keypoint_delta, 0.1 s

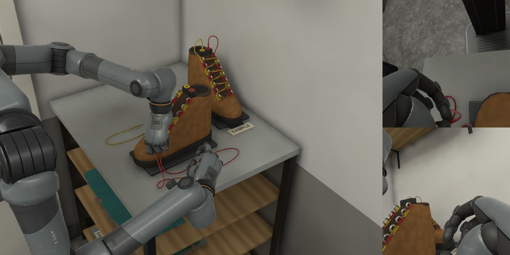R 18 830 1011, -32 43 85, 64 -56 52, 3, tips 18 33 107, 25 60 109, 6 44 75, -13 40 67. L -91 841 1075, 17 91 37, 25 -40 88, 0, tips 17 -38 107, 24 -52 109, 6 -45 64, -13 -42 57. Base. Camera 951, 0 58 81, 100 0 0

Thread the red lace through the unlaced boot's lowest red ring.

R459509546502503499501503499t500500500i500500500m500500500r500500500 L467504516514495503507497507t502495498i499507496m500500500r500501501 B500500500
